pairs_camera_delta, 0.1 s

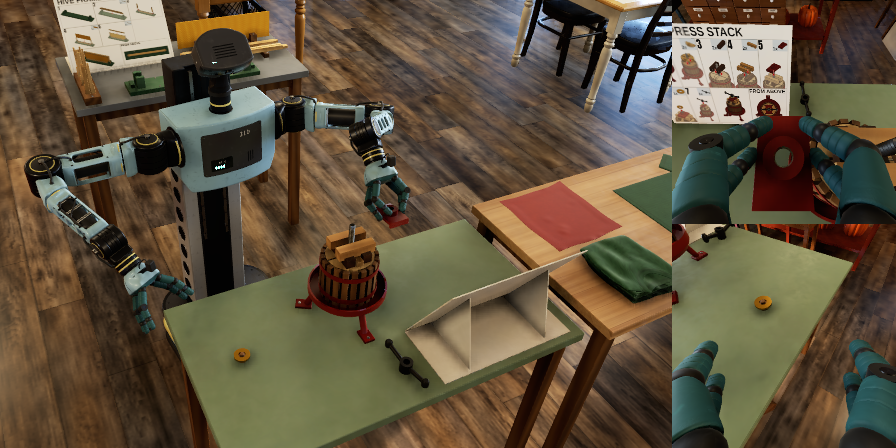R -419 214 1597, 62 77 13, -50 52 -69, 112, tips 19 -70 129, 19 70 129, -19 70 129, -19 -70 129. L 147 -34 1658, 32 94 -12, -88 25 -39, 24, tips 19 22 129, 19 -18 129, -19 -34 131, -19 33 131. Base. Camera 2046, 5 -78 -62

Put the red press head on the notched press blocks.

R: position x=+0 y=+0 z=+0 rotation rx=+0.0 ry=+0.0 rz=-0.1 index index_x=+0 index_y=-1 index_z=+1 middle middle_x=+0 middle_y=+0 middle_z=-1 ring ring_x=+0 ring_y=+0 ring_z=+0 | L: position x=-48 y=-12 z=-51 rotation rx=-0.3 ry=+0.2 rz=+0.3 grip=-1 thumb thumb_x=+0 thumb_y=+1 thumb_z=+0 index index_x=+0 index_y=+0 index_z=+0 middle middle_x=+0 middle_y=+14 middle_z=-2 ring ring_x=+0 ring_y=-14 ring_z=-3 | base forward=+0 left=+0 turn_left=+0.0
